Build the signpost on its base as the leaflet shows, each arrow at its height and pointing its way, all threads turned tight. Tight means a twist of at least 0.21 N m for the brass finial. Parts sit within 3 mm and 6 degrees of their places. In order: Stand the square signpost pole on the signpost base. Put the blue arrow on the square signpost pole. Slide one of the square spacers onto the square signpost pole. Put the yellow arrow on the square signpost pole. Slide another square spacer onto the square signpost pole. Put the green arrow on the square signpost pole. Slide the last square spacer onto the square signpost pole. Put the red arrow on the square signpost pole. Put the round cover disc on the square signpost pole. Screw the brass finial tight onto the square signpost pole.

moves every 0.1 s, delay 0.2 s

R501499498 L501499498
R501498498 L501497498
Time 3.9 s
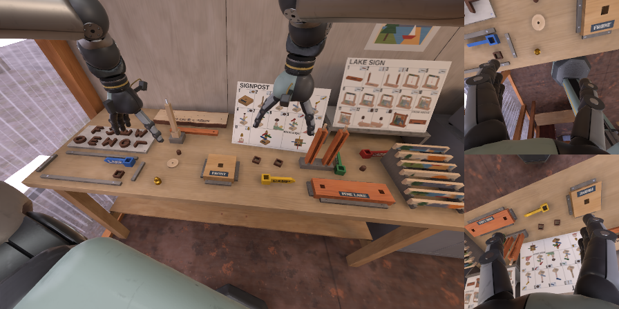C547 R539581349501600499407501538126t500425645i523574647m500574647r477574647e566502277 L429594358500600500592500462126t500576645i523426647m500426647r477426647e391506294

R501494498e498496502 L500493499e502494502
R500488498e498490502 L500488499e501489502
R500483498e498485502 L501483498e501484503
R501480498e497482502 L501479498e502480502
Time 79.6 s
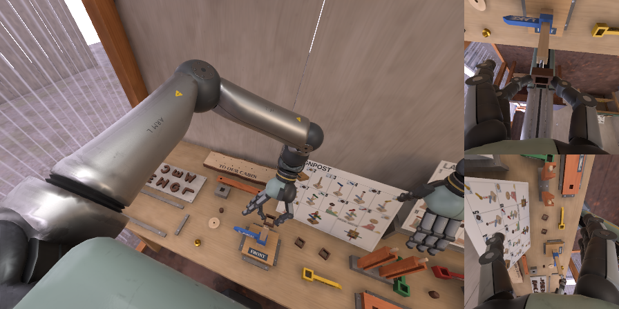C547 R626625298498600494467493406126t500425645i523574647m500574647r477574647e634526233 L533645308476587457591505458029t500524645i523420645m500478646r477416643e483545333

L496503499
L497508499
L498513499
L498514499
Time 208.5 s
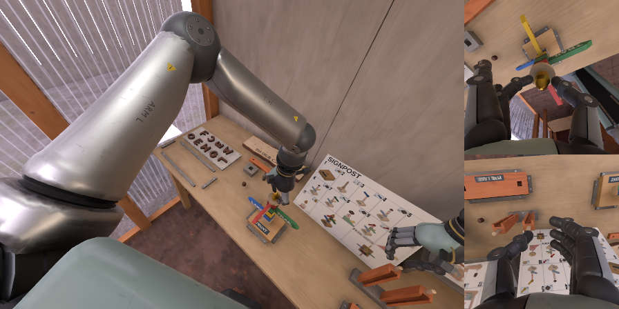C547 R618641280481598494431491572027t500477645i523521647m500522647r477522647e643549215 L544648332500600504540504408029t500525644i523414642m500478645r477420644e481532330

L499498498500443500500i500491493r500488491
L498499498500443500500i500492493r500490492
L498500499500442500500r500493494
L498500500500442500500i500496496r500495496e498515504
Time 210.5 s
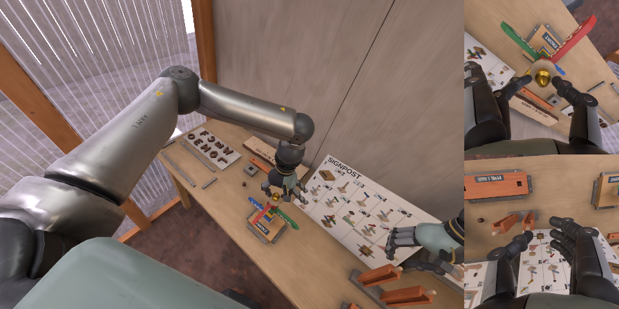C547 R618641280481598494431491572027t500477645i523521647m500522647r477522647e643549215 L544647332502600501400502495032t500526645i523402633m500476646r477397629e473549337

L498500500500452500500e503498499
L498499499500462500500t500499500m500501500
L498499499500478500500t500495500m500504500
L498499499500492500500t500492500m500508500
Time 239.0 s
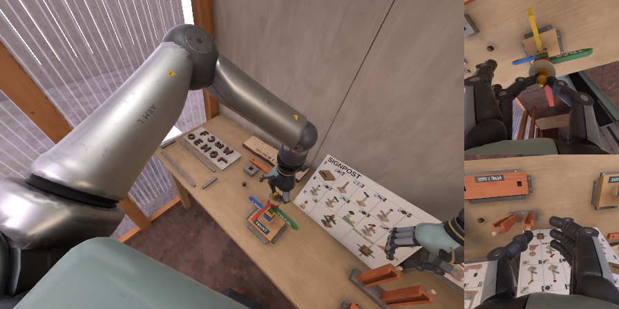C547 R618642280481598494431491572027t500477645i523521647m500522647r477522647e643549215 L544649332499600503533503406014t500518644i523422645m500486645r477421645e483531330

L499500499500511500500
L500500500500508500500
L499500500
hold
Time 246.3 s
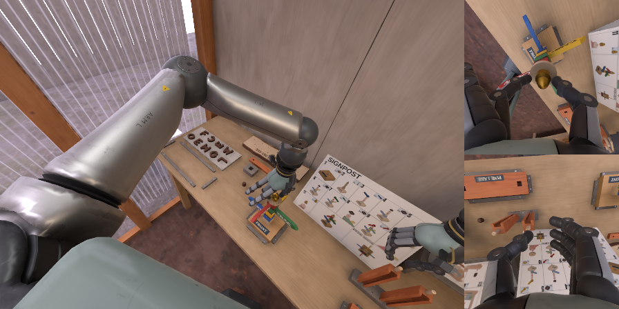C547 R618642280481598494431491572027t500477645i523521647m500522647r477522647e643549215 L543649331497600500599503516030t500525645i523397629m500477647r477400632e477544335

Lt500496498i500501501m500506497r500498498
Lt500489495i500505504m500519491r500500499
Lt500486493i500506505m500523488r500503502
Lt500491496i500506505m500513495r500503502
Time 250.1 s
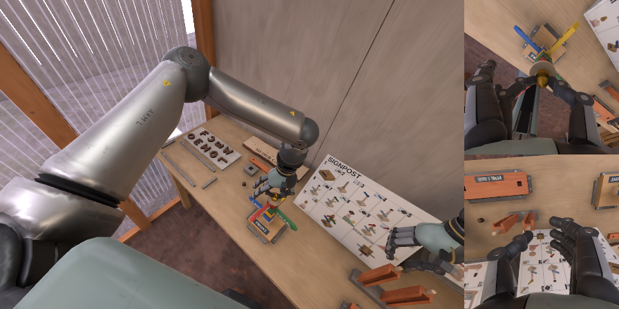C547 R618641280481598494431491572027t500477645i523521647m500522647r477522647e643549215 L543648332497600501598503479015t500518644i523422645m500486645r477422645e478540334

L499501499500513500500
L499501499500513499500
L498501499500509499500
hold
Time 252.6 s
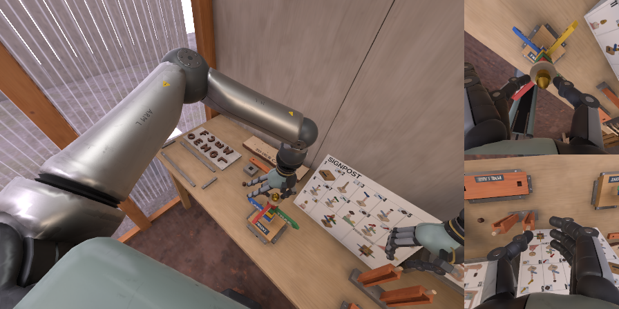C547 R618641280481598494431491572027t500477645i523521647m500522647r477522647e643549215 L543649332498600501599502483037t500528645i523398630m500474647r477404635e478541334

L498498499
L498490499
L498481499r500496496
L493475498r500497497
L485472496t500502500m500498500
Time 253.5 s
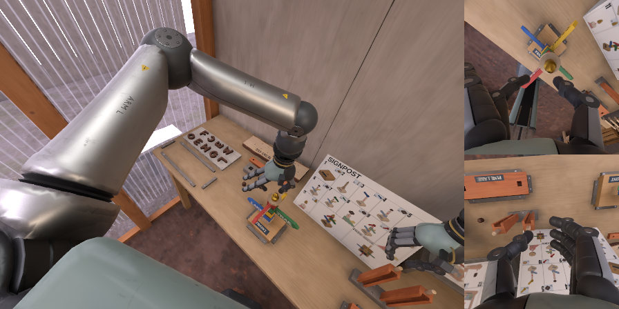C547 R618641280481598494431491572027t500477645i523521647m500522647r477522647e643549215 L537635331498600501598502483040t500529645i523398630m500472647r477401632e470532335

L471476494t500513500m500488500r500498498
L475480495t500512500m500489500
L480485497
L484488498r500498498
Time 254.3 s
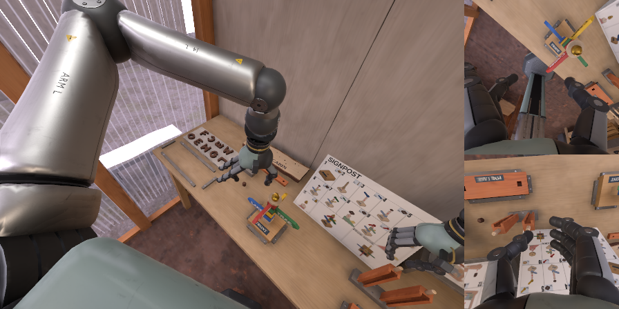C547 R618641280481598494431491572027t500477645i523521647m500522647r477522647e644549215 L518619329498600501598503483079t500549645i523398630m500452647r477400631e449521333

hold
hold
hold
hold
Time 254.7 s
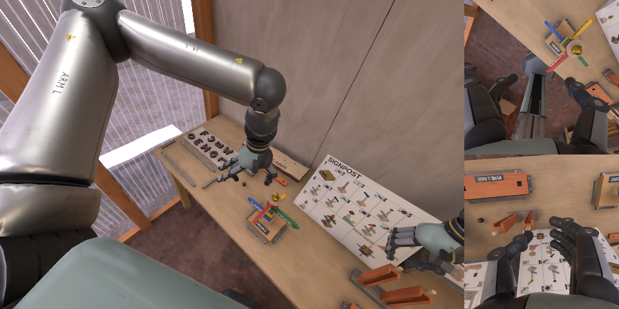C547 R618642280481598494431491572027t500477645i523521647m500522647r477522647e643549215 L518619329497600501598503483080t500550645i523398630m500452647r477400631e449521333

hold
hold
hold
hold
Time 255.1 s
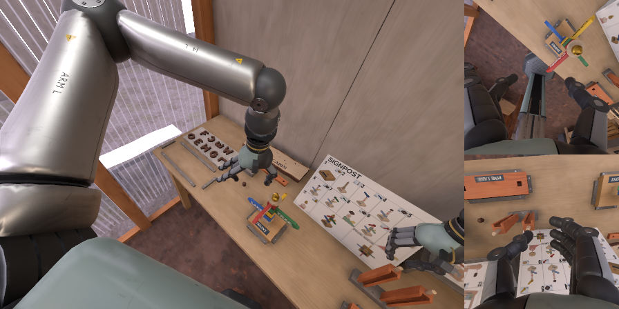C547 R618641280481598494431491572027t500477645i523521647m500522647r477522647e643549215 L518619329497600501598503483080t500550645i523398630m500452647r477400631e449521333

hold
hold
hold
hold
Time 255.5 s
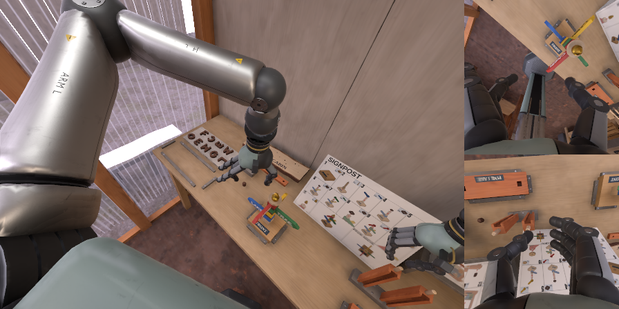C547 R618641280481598494431491572027t500477645i523521647m500522647r477522647e643549215 L518619329497600501598503483080t500550645i523398630m500452647r477400631e449521333

done
